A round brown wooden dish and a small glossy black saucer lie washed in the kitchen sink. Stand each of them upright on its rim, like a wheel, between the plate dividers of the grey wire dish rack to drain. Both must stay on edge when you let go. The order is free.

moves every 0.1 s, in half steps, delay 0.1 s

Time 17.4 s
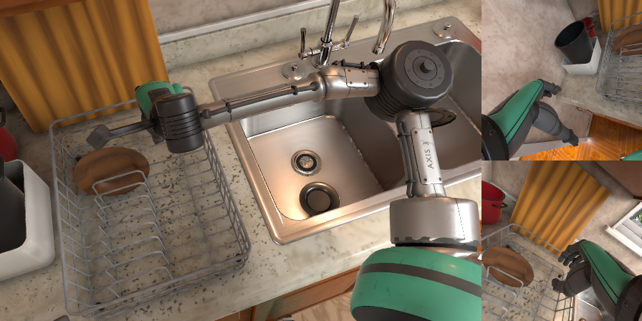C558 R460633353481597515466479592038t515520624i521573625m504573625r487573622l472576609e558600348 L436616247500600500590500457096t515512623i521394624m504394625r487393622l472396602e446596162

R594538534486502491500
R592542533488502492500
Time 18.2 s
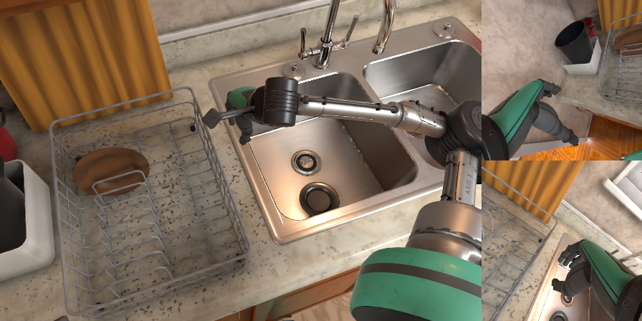C558 R499653364492600498468499595038t515520624i521573625m504573625r487573622l472576609e593627343 L436615247500600500590500457096t515512623i521394624m504394625r487393622l472396602e446596162

R576574520490502493500
R572574516490502493500
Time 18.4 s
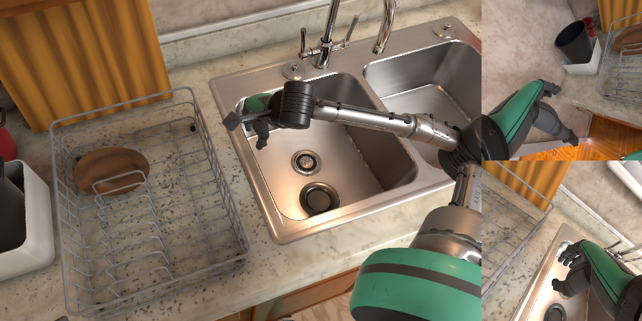C558 R508660365494600494468504595038t515520624i521573625m504573625r487573622l472576609e600632339 L436615247500600500590500457096t515512623i521394624m504394625r487393622l472396602e446596162

R573580515490504493500
R571580514491504495500e548552435
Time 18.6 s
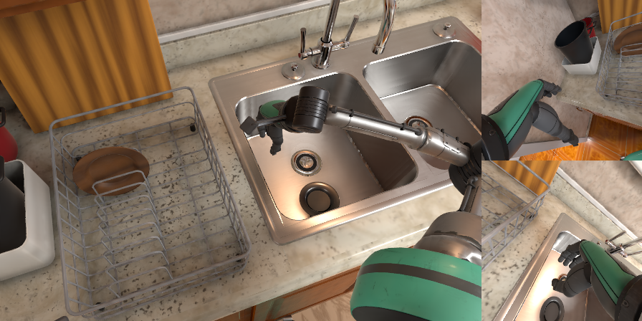C558 R516668367497600491469508595038t515520624i521573625m504573625r487573622l472576609e606638333 L436615247500600500590500457096t515512623i521394624m504394625r487393622l472396602e446596162

R568582509491502495500e542552432
R567582506492502493500e541544431
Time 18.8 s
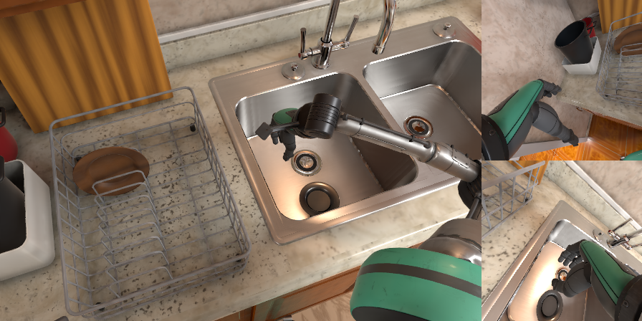C558 R524676368498599488471511595038t515520624i521573625m504573625r487573622l472576609e610643327 L436616247500600500590500457096t515512623i521394624m504394625r487393622l472396602e446596162

R567586506492502493500e533546427
R563588505491504495500e532540426
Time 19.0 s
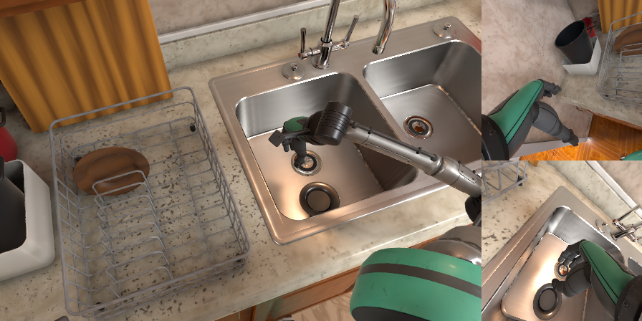C558 R531685368501599485472515595038t515520624i521573625m504573625r487573622l472576609e614647321 L436616247500600500590500457096t515512623i521394624m504394625r487393622l472396602e446596162

R560590502491504495500
R558592501492502493500e522526436
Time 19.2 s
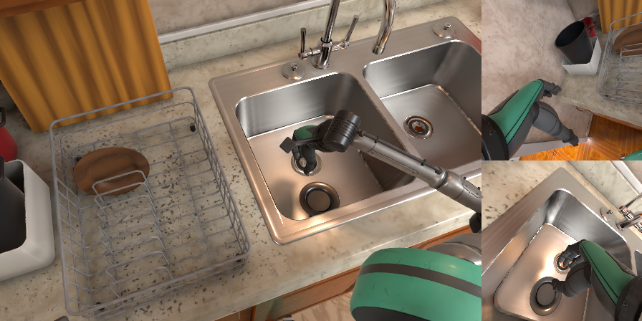C558 R538694368502598481473519595038t515520624i521573625m504573625r487573622l472576609e616652314 L436615247500600500590500457096t515512623i521394624m504394625r487393622l472396602e446596162

R546586502494502494500e512532443
R530576503495502496500e506526456
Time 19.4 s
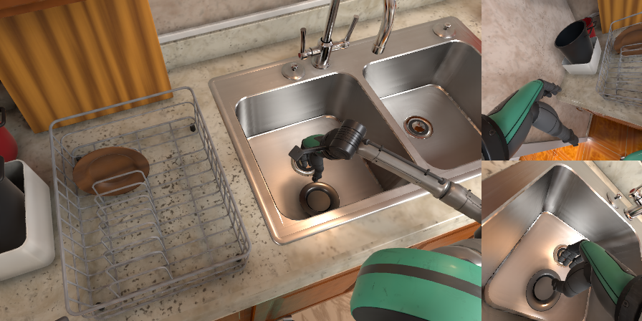C558 R545705367505597478474523594038t515520624i521573625m504573625r487573622l472576609e618656307 L436616247500600500590500457096t515512623i521394624m504394625r487393622l472396602e446596162

R518560503495502496500
R510544503
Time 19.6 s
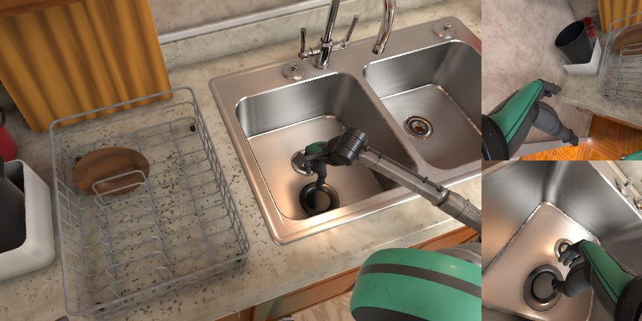C558 R547710367505597476475524594038t515520624i521573625m504573625r487573622l472576609e618657306 L436615247500600500590500457096t515512623i521394624m504394625r487393622l472396602e446596162

R501526503
R499514502498500499500
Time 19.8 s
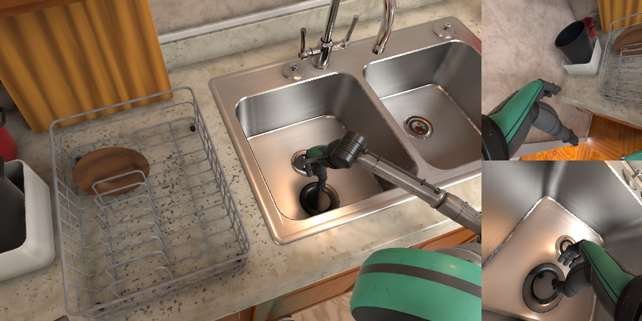C558 R548714367506597476476525594038t515520624i521573625m504573625r487573622l472576609e618658306 L436615247500600500590500457096t515512623i521394624m504394625r487393622l472396602e446596162

hold
hold
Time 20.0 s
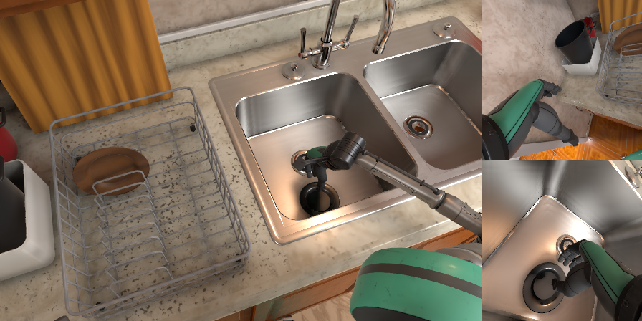C558 R548714367506597475476526594038t515520624i521573625m504573625r487573622l472576609e617658306 L436615247500600500590500457096t515512623i521394624m504394625r487393622l472396602e446596162

R498520506
R498538508
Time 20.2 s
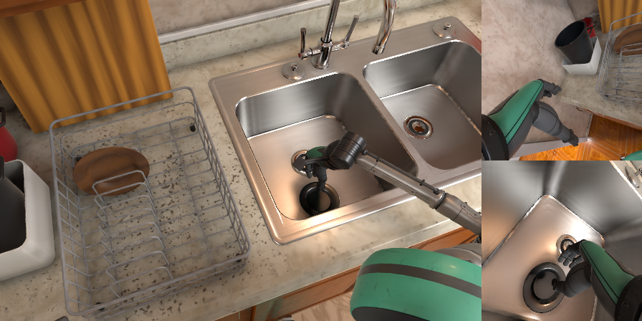C558 R548714367506597475476526594038t515520624i521573625m504573625r487573622l472576609e617658306 L436615247500600500590500457096t515512623i521394624m504394625r487393622l472396602e446596162

R498542508
R498536506
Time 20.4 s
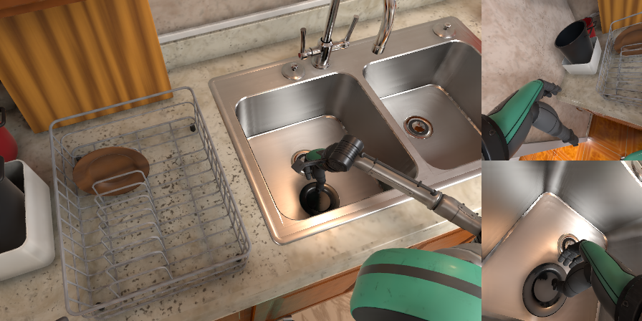C558 R548719368507597475476526593038t515520624i521573625m504573625r487573622l472576609e617659306 L436615247500600500590500457096t515512623i521394624m504394625r487393622l472396602e446596162

R499528504
R499520502
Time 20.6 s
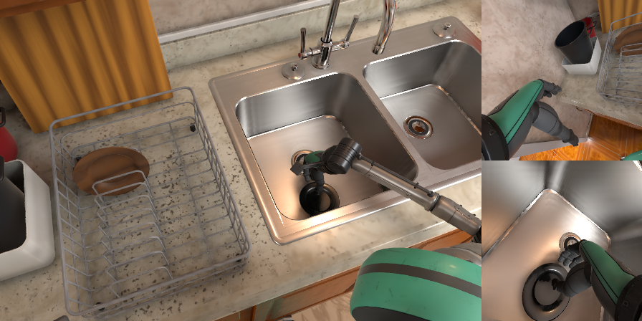C558 R548722368506597475476526593038t515520624i521573625m504573625r487573622l472576609e616660306 L436615247500600500590500457096t515512623i521394624m504394625r487393622l472396602e446596162

R499512502
hold
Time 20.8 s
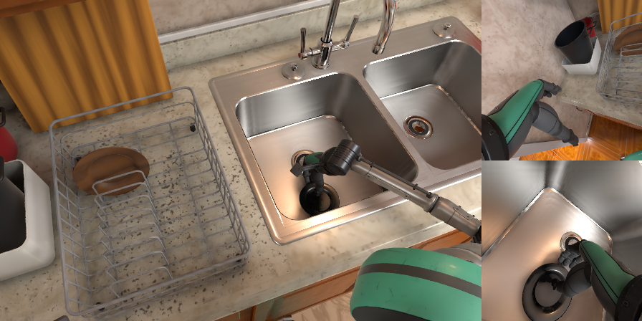C558 R548723368506597475476526594038t515520624i521573625m504573625r487573622l472576609e616660306 L436615247500600500590500457096t515512623i521394624m504394625r487393622l472396602e446596162

Rt500502500i500498500m500498500r500498500l500497500
R499510504t500504500i500499500m500499500
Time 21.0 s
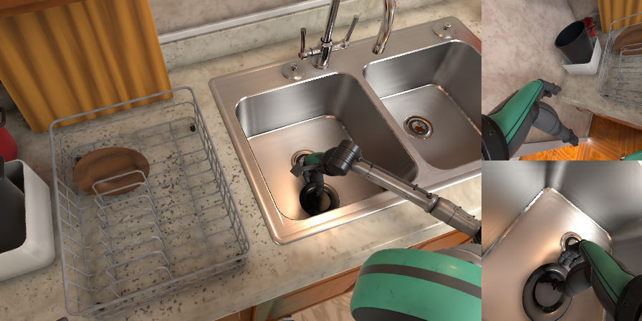C558 R548723368506597475476525594038t515520624i521573625m504573625r487573622l472576609e616660306 L436615247500600500590500457096t515512623i521394624m504394625r487393622l472396602e446596162

Rt501515497i500493499m500497499
Rt502528492i500487497m500493498
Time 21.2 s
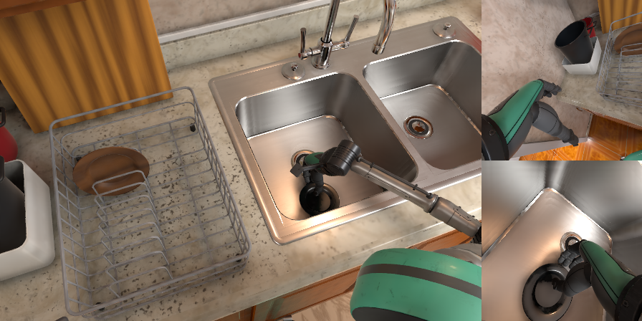C558 R548723368506597475476525594034t515523624i521571625m504572625r487572622l472573609e616660306 L436615247500600500590500457096t515512623i521394624m504394625r487393622l472396602e446596162

Rt503530490i500484496m500491498
Rt499489503i500505501m500501501
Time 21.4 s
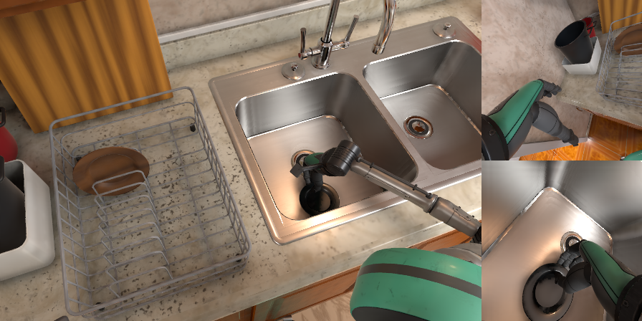C558 R548723368506597475476526594010t516540619i521563623m504567624r487571622l472573609e616660306 L436616247500600500590500457096t515512623i521394624m504394625r487393622l472396602e446596162

Rt498482506i500507502m500502502r500497500l500497500
Rt499488505i500504502r500492500l500492500
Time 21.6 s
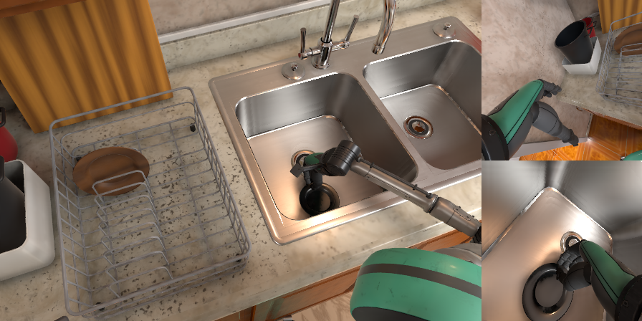C558 R548723368506597475476526594013t516538621i521565624m504567624r487571622l472573609e616660306 L436615247500600500590500457096t515512623i521394624m504394625r487393622l472396602e446596162

R499508504t500505499i500497500m500498500r500494500l500495500
Rt502521494i500490498m500495499
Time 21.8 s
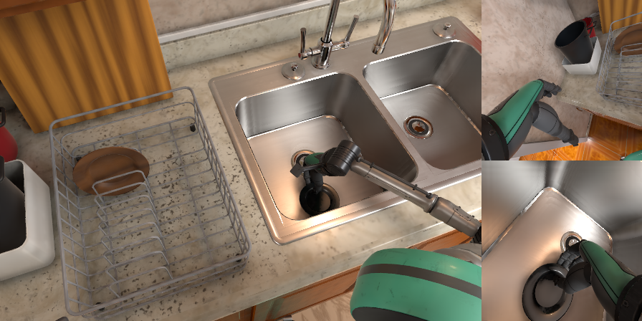C558 R548723368506597475476526594023t515529624i521567625m504568625r487566622l472568609e616660306 L436615247500600500590500457096t515512623i521394624m504394625r487393622l472396602e446596162

Rt503530487i499484495m500491497
Rt502521491i499488496m500493498
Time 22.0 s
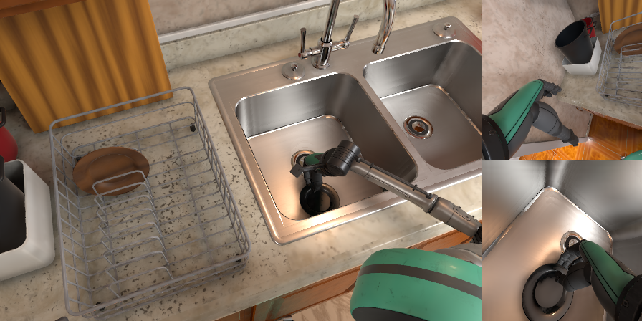C558 R548723368506597475476526594007t516541621i521561624m504564624r487565622l472567609e616660306 L436615247500600500590500457096t515512623i521394624m504394625r487393622l472396602e446596162

R499506504t502514494i499488496r500496500l500496500
Rt502511496i500487496m500496499
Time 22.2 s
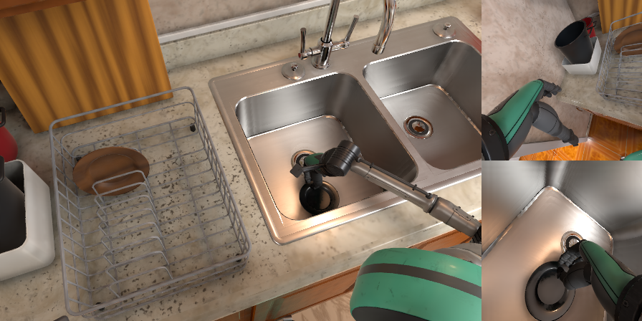C558 R548723368506597475476526593001t516546619i520561624m504562624r487565622l472567609e616660306 L436615247500600500590500457096t515512623i521394624m504394625r487393622l472396602e446596162

R499506502t502513495i500485495m500494498r500495500l500495500
Rt502515493i500484494m501493497l500497500
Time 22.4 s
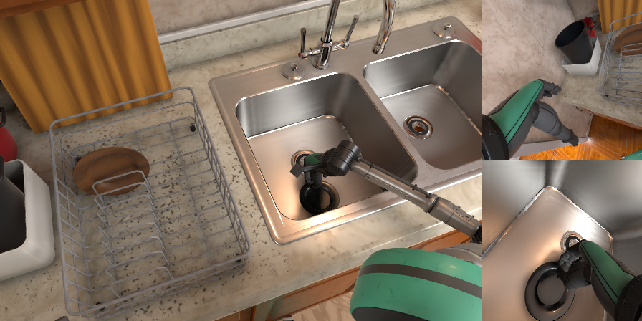C558 R548723368506597475476526593001t516546619i521561624m504562624r487562622l472564609e616660306 L436615247500600500590500457096t515512623i521394624m504394625r487393622l472396602e446596162

Rt503517492i499483493m501492497r501495498l500497500
Ri499482493r501494498
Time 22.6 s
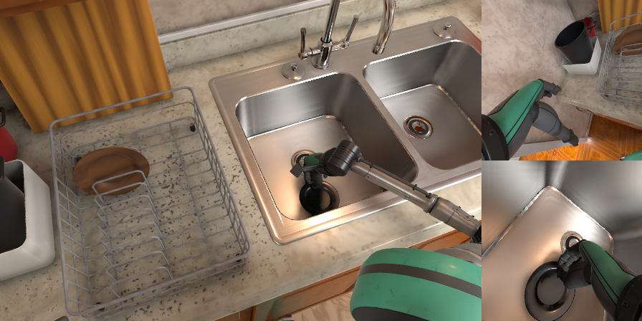C558 R548723368506597475476526593000t516546620i521561624m504561624r487561622l472562609e616660306 L436615247500600500590500457096t515512623i521394624m504394625r487393622l472396602e446596162

Rt503518491m500492497
Rt503519490i500481493r500496499
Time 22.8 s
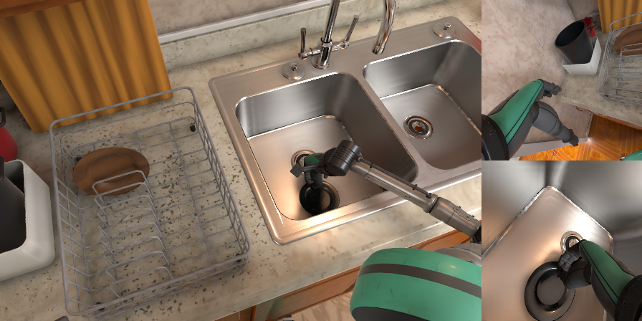C558 R548723368506597475476526593000t516546620i520560624m504561624r487560622l472560609e616660306 L436615247500600500590500457096t515512623i521394624m504394625r487393622l472396602e446596162

R499504502
R499498502
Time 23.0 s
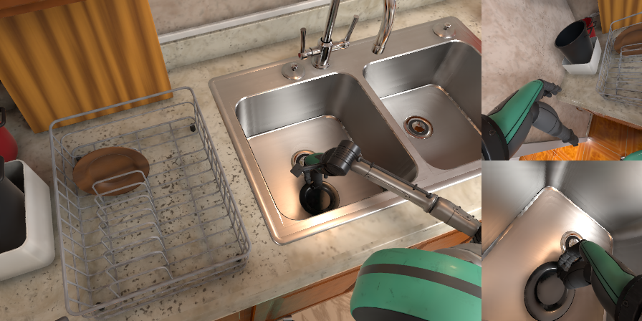C558 R548723368506596475476526593000t516546620i522560624m504560624r487560622l472560609e616660306 L436615247500600500590500457096t515512623i521394624m504394625r487393622l472396602e446596162

R500492500t503520490r501496498
R500486500
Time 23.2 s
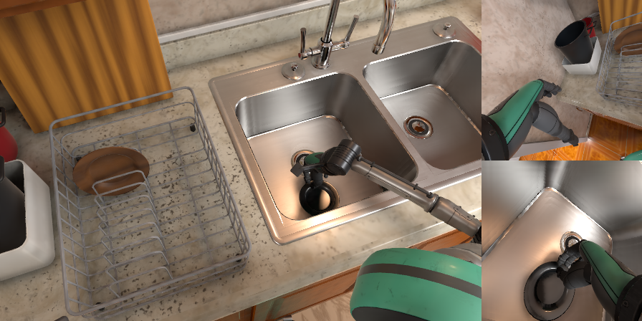C558 R548722368506597475476526593000t517546620i523559624m504560624r487559622l472560609e616660306 L436616247500600500590500457096t515512623i521394624m504394625r487393622l472396602e446596162

R498476499
R498466499
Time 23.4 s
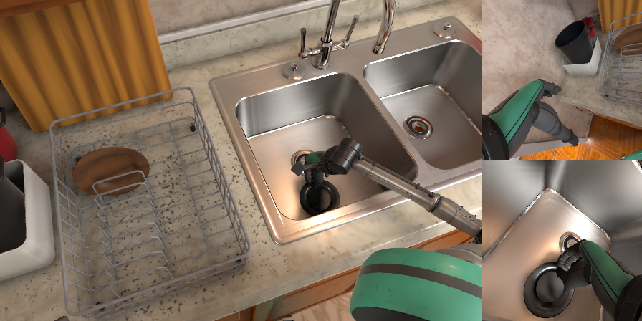C558 R548720367506597475476526593000t517545620i523559624m504559624r488558621l472560609e616660306 L436615247500600500590500457096t515512623i521394624m504394625r487393622l472396602e446596162

R499458497t502523489i497481492m500492497r500499500l500498500e517482485
R501454498
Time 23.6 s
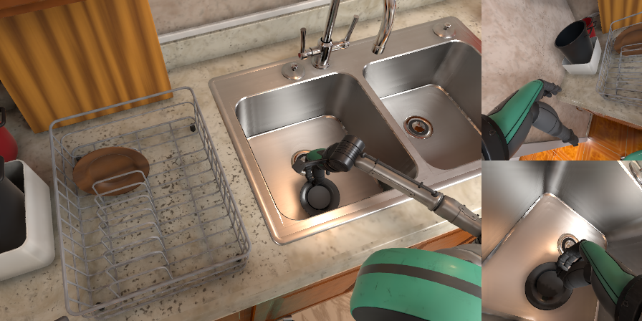C558 R548715367506597475476526594000t517545621i523558624m504558623r488557620l472560609e617659305 L436615247500600500590500457096t515512623i521394624m504394625r487393622l472396602e446596162

R501454498t503524487l500497500
R499458497t504526486i499481492r500497499
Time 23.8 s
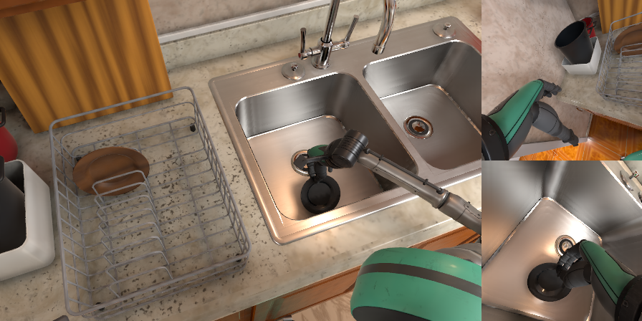C558 R548710366506597475476526594000t516545622i520557624m504558623r488557621l472559609e618657305 L436615247500600500590500457096t515512623i521394624m504394625r487393622l472396602e446596162

R498466499
R500476500
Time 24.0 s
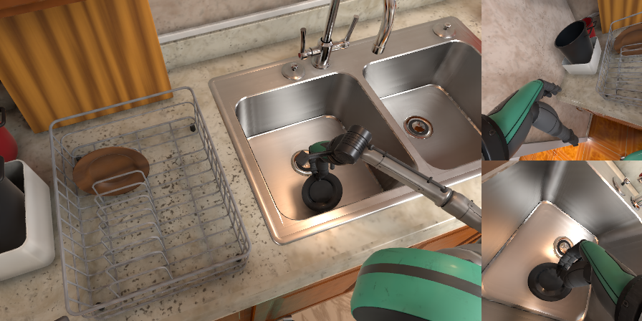C558 R548705366506597475476525594000t515545622i517558624m504557623r488555620l472557609e619657305 L436615247500600500590500457096t515512623i521394624m504394625r487393622l472396602e446596162

R499490502
hold
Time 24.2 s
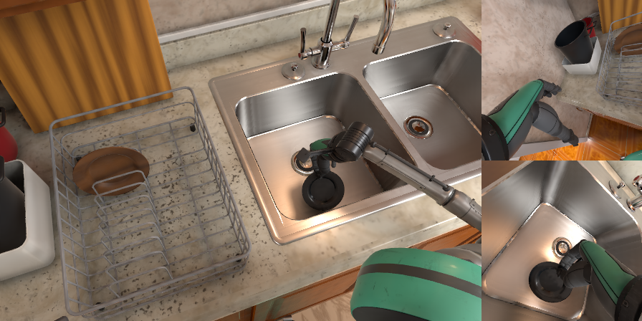C558 R549703365506597475476526594000t515545622i516558624m504556623r488554620l472557609e619656305 L436615247500600500590500457096t515512623i521394624m504394625r487393622l472396602e446596162

hold
Rt505527485i504479491m501494498r500499500l500499500
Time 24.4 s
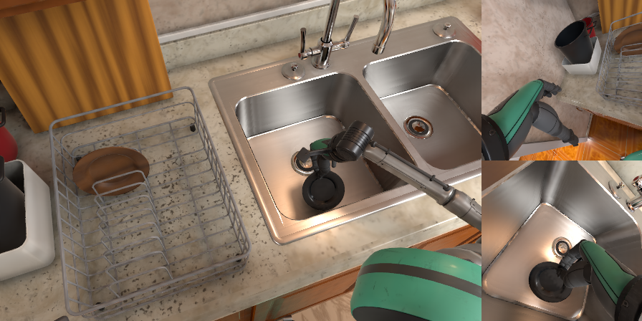C558 R549703365506597475476526594000t515545622i516558624m504557623r488554620l472557609e619656305 L436615247500600500590500457096t515512623i521394624m504394625r487393622l472396602e446596162

hold
hold
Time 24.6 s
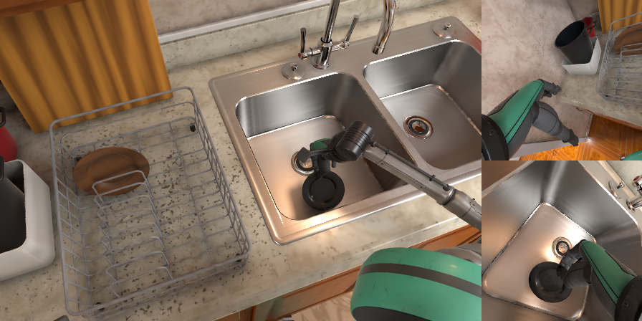C558 R549703365506597475476526594000t515545622i516557624m504556623r488554620l472556609e619656305 L436615247500600500590500457096t515512623i521394624m504394625r487393622l472396602e446596162

R494478506501498503500
R486450506503496503500
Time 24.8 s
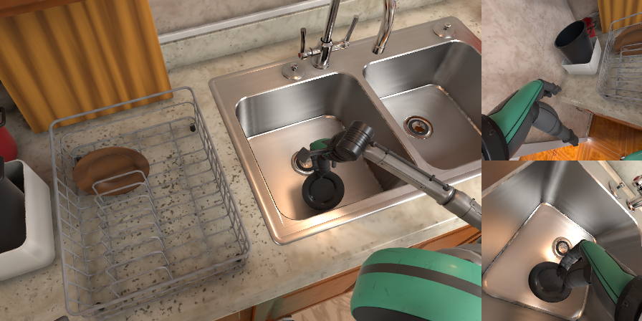C558 R548702365506597475476526593000t515545622i516557624m504556624r488553620l472556609e619656305 L436615247500600500590500457096t515512623i521394624m504394625r487393622l472396602e446596162

R470426507505492506500
R455412509504490508500e494490525
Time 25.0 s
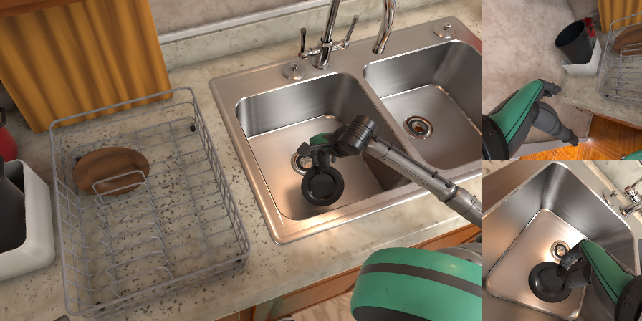C558 R547695366505597477474524594000t515545622i516557624m504556624r488553620l472556609e619656306 L436615247500600500590500457096t515512623i521394624m504394625r487393622l472396602e446596162

R446408510504492508500e487486540
R441410509504492508500e479486548
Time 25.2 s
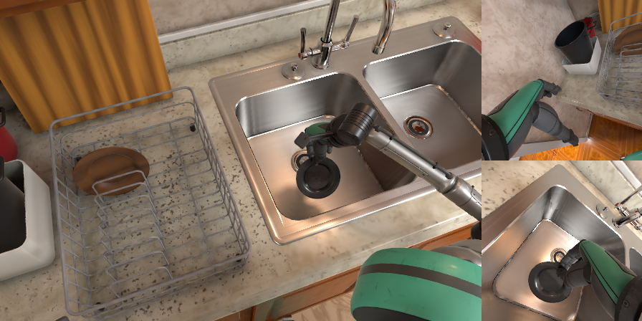C558 R541685366503598479469521593000t515545622i516557624m504556624r488553620l472556609e617655310 L436615247500600500590500457096t515512623i521394624m504394625r487393622l472396602e446596162

R436410505504492508500e473482554
R434412502506492508500t504527485m500495499r500499500e470476556
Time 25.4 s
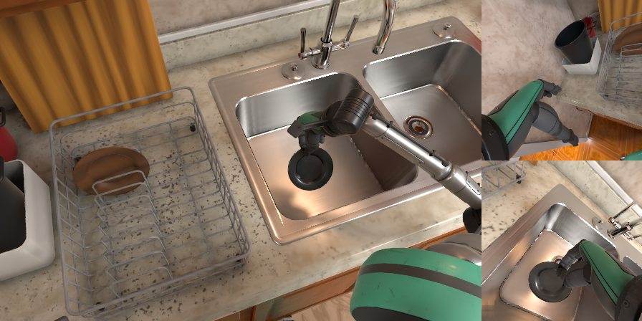C558 R535675367500598481466518592000t515545622i516557624m504556624r488553620l472556609e615653316 L436615247500600500590500457096t515512623i521394624m504394625r487393622l472396602e446596162

R433414500506494508500
R432414497505494510500
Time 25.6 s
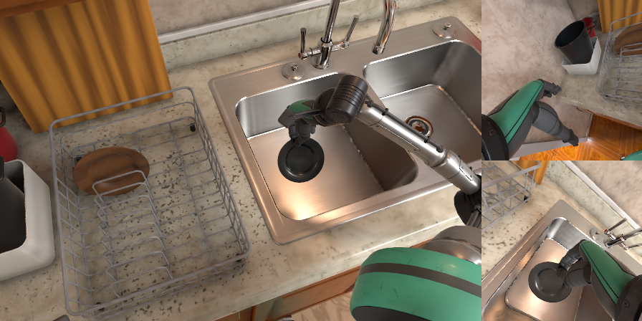C558 R528665367498599484463515592000t514545622i516557624m504556624r488553620l472556609e611650322 L436616247500600500590500457096t515512623i521394624m504394625r487393622l472396602e446596162

R430414495507494511500t504528484i503478490l500499500
R430416491510494509500
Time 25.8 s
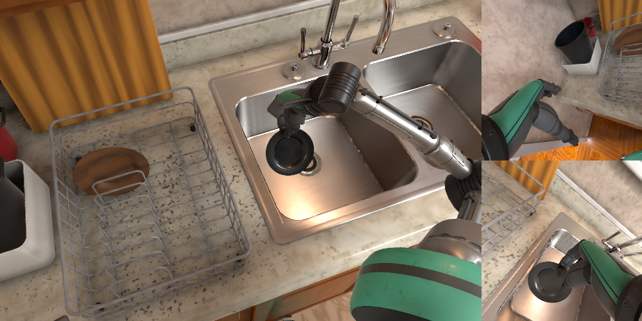C558 R521656366495599486461511591000t514545622i517557624m503556625r488553620l472556609e607647329 L436615247500600500590500457096t515512623i521394624m504394625r487393622l472396602e446596162

R429418486510494509500
R428420484509494511500i498481492m501494497r500497499
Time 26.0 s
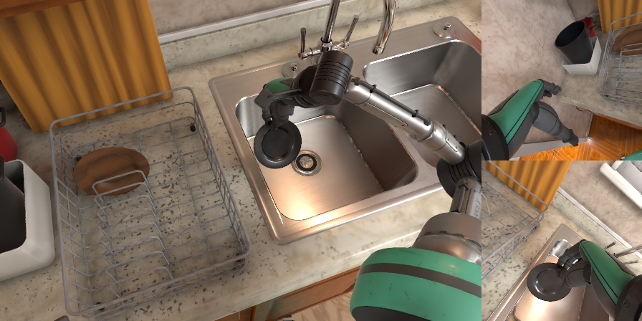C558 R514647364492599490459506591000t516544622i522556624m504557625r488555621l472555609e602642334 L436615247500600500590500457096t515512623i521394624m504394625r487393622l472396602e446596162

R424422480509494511500
R422426474511494512500
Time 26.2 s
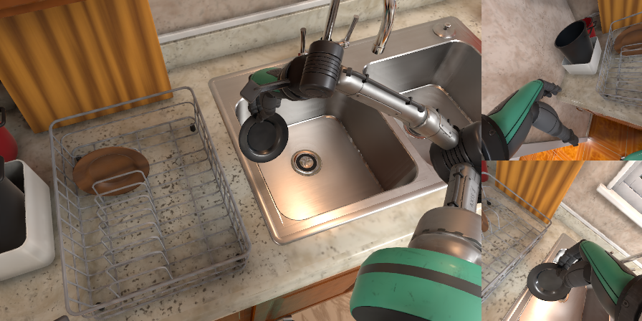C558 R506638362488599493457501590000t515545622i518557625m504556625r487554620l472555609e598636339 L436615247500600500590500457096t515512623i521394624m504394625r487393622l472396602e446596162

R419436464512494514500i503477489m500494497
R416446459516494516500
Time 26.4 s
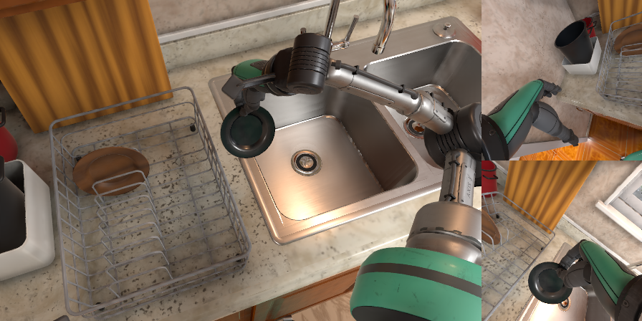C558 R498630359484599497455495589000t514545622i516557625m504556625r487552620l472555609e593628343 L436615247500600500590500457096t515512623i521394624m504394625r487393622l472396602e446596162

R413462450517496514500
R411478443519498514500t503529484i499480491
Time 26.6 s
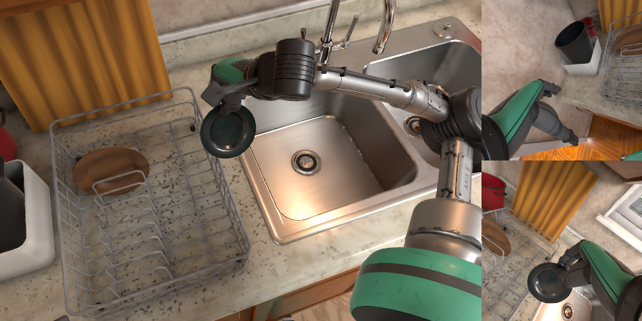C558 R488624354479598503453487588000t515544622i521557625m503556625r487553620l472555609e588621346 L436615247500600500590500457096t515512623i521394624m504394625r487393622l472396602e446596162

R408496438519498514500e430416509
R409506436519498514500i497482492e417416503
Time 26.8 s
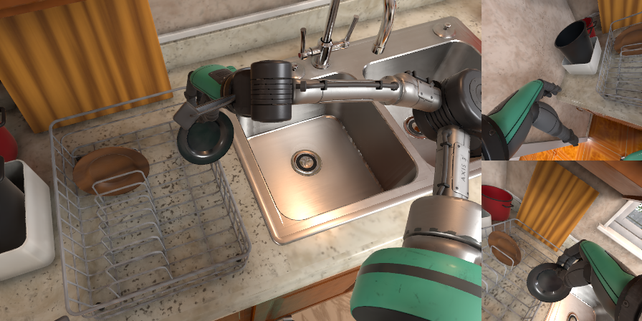C558 R479622348475596510454479586000t517544622i525556625m503556625r487554621l472555609e583613347 L436615247500600500590500457096t515512623i521394624m504394625r487393622l472396602e446596162

R410514434517500512500i493486494r501496498e402418499
R413518431518500510500
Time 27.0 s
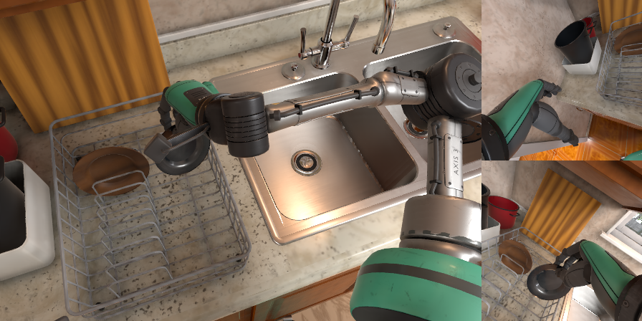C558 R469623341470594516455471584000t516544622i526555625m503557625r487555621l472555609e575606348 L436615247500600500590500457096t515512623i521394624m504394625r487393622l472396602e446596162

R415524429518500510500i495483492
R419526431520502510500t503527485i498478490m501493497
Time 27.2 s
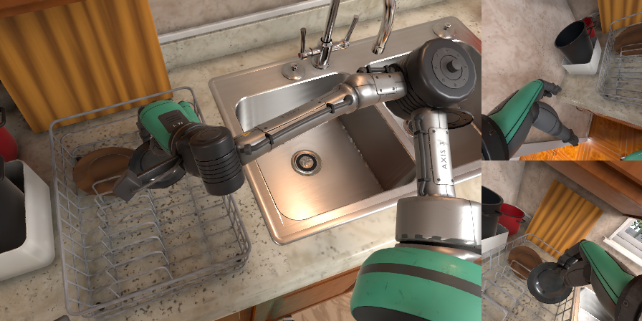C558 R460624333468592523456464582000t515546622i521558626m503557625r488554620l472555609e565599347 L436616247500600500590500457096t515512623i521394624m504394625r487393622l472396602e446596162

R427524437518502510500
R439522447514502509500i500476489r500499500
